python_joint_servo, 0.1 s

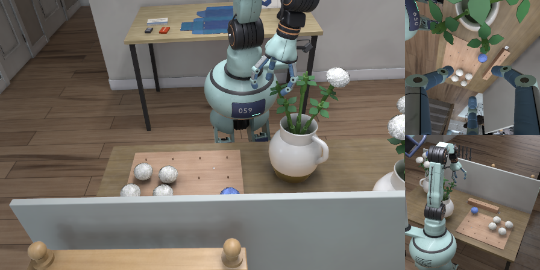R joints -6 1 107 -16 68 27, 393 -25 414, 0 -25 -97, 97 -25 6, 80, tips 0 -48 146, 41 24 146, -41 24 147. Torso joints 285. Base. Camera 1233 -304 930, -78 6 -63, 13 99 -6
arm.servo_j([-0.097, 0.010, 1.865, -0.283, 1.183, 0.468])
arm.gripper.move(0.080)
arm.move_thumb(0.000, -0.048, 0.146)
arm.move_index(0.041, 0.024, 0.146)
arm.move_middle(-0.041, 0.024, 0.147)
torso.move(0.285)
base.move(0.000, 0.000, 0.000)

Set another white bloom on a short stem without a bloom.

arm.servo_j([0.029, 0.020, 1.957, -0.255, 1.048, 0.359])
arm.gripper.move(0.081)
arm.move_thumb(0.000, -0.049, 0.146)
arm.move_index(0.042, 0.024, 0.146)
arm.move_middle(-0.042, 0.024, 0.147)
